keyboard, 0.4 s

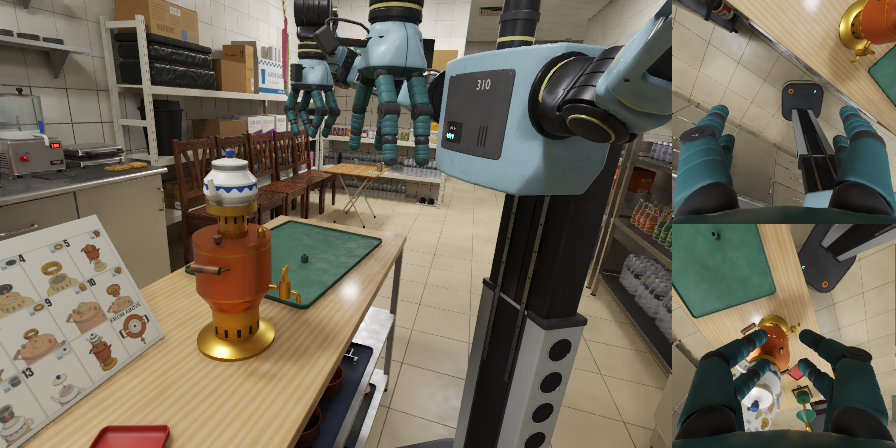R -50 53 791, 0 100 0, 74 0 -67, 31, tips 19 -24 131, 19 24 131, -19 23 131, -19 -24 131. L 62 46 462, 0 100 0, -24 0 97, 112, tips 19 66 131, 19 -66 131, -19 -66 131, -19 66 131. Base. Camera 510, 1 31 95, 100 -5 0

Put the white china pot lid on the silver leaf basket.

esc
